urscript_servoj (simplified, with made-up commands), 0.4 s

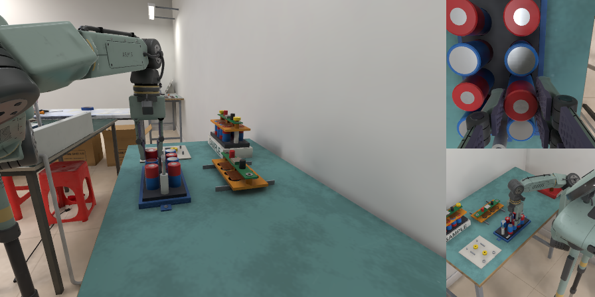R joints 70 111 -62 129 124 -96 -24, 537 16 94, 0 0 -100, -100 0 0, 30. Torso joints 517. Camera 550 -599 284, 29 91 -29, 96 -29 2
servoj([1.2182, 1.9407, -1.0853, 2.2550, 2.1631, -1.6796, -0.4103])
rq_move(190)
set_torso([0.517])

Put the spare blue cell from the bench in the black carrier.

servoj([1.2173, 1.9304, -1.1003, 2.2685, 2.1469, -1.6701, -0.4053])
rq_move(203)
